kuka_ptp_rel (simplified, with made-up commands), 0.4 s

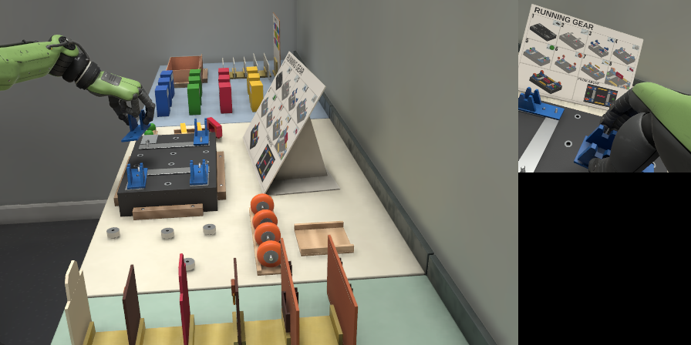R joints -16 48 107 -65 96, 435 -471 167, 34 -1 -94, 40 -90 15, 28, tips 15 25 124, 24 69 125, 7 68 125, -10 43 55. Torso joints 836. Base. Camera -508 -1368 566, 79 47 -39, 51 -86 -3

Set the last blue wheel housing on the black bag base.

PTP_REL {A1 6.99, A2 -6.07, A3 -5.22, A4 0.28, A5 -7.97}
GRIP(13.7)
SET_base({forward -0.1, left 0.0, turn_left -0.05})
